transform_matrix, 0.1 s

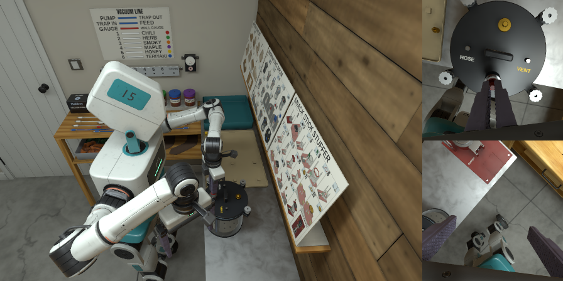R 359 -338 1295, 0 0 -100, -72 -70 0, 128. L 381 -1 1099, 0 0 -100, 51 -86 0, 8. Base. Camera 481 -702 1997, -11 75 -66, 99 15 -1
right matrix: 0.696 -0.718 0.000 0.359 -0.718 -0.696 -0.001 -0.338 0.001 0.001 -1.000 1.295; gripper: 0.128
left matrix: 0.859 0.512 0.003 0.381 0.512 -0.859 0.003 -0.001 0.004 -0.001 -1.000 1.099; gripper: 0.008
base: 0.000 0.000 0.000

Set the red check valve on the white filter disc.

left matrix: 0.859 0.512 0.001 0.380 0.512 -0.859 0.001 -0.002 0.002 0.000 -1.000 1.092; gripper: 0.000
